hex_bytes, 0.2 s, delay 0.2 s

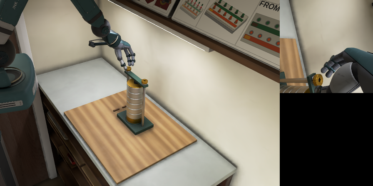R -33 622 1112, 30 93 -20, 49 3 87, 31, tips 15 24 124, 24 71 125, 6 70 125. Base. Camera 928, 2 57 82, 100 -3 0

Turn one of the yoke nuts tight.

814809837800800800A97800800800800800800800800800800800800
